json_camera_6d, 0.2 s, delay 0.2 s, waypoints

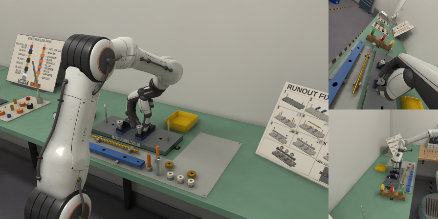R -97 64 1261, -1 91 41, -70 -30 65, 30, tips 21 41 177, 34 92 178, 8 92 178, -13 60 81, -32 59 74. Base. Camera 651, 0 -91 -42
{"arm": {"position": [-0.097, 0.064, 1.261], "rotation": [-0.714, 0.285, -0.639, -0.700, -0.301, 0.648], "gripper": 0.030, "thumb": [0.021, 0.041, 0.177], "index": [0.034, 0.092, 0.178], "middle": [0.008, 0.092, 0.178], "ring": [-0.013, 0.060, 0.081], "little": [-0.032, 0.059, 0.074]}, "base": [0.000, 0.000, 0.000]}

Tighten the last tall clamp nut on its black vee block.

{"arm": {"position": [-0.105, 0.062, 1.263], "rotation": [-0.710, 0.291, -0.642, -0.704, -0.301, 0.643], "gripper": 0.032, "thumb": [0.021, 0.040, 0.177], "index": [0.034, 0.093, 0.178], "middle": [0.008, 0.092, 0.178], "ring": [-0.014, 0.055, 0.091], "little": [-0.031, 0.056, 0.080]}, "base": [-0.001, 0.000, 0.000]}
